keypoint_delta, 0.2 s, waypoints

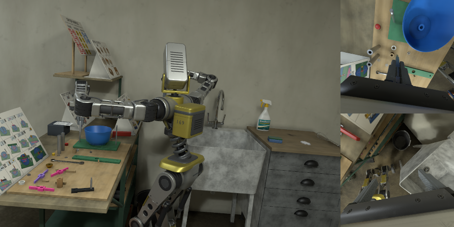R 18 282 1916, 0 100 0, 56 0 83, 110. L -474 396 1465, 0 100 1, 100 0 1, 9. Base. Camera 580, 2 20 98, 100 -9 0

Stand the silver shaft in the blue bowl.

R500500500 L552483587491499496510500497 B500500500
